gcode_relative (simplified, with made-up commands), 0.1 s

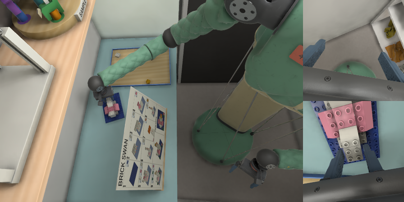R 474 -736 64, 0 -1 -100, 82 -57 1, 40. L 362 144 -11, 50 0 -86, 0 -100 0, 110. Base. Camera 595 -147 1049, -26 -33 -91, -62 77 -11

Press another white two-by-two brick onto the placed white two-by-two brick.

T1 G91 G1 X-0.5 Y-0.1 Z0.8 A0.0 B0.0 C0.0 S45.1
